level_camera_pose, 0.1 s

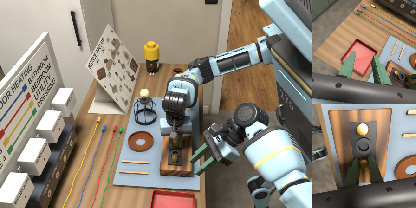R 40 842 768, 1 100 0, -100 1 -9, 19. L 88 687 543, -69 71 -17, -24 0 97, 35. Base. Camera 927, -3 64 77, 100 4 0
R510711442501600500400501491019 L522672386431571483476500597035 B500500500

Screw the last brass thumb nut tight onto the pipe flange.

R510711442501600500403501476030
